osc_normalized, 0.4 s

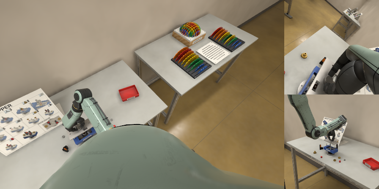R 426 340 170, -1 3 -100, -48 88 3, 10, tips 19 35 149, 21 74 150, 8 54 76, -14 51 68. Base. Camera 98 -10 988, 53 -8 -85, -15 -99 0

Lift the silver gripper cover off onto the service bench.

[0.492, -0.113, 0.054, -0.005, 0.005, -0.293, 1.00, 0.000, 0.000, 0.000, 0.000, 0.000, 0.000, 0.000, 0.000, 0.000, 0.000, 0.000, 0.000, 0.000, 0.000, 0.000]
